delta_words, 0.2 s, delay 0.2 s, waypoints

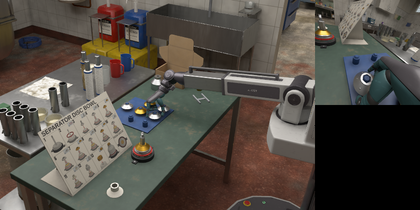R -5 1047 1673, 7 93 -37, -97 -1 -22, 45, tips 15 4 122, 15 91 122, 7 36 87, -9 31 78, -18 32 70. Base. Camera 1077, 1 51 86, 100 -1 0

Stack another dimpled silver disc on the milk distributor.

R up 1 tipaway 0 close 6t500504500i500494501m500500500r500500499l500500500 B500500500
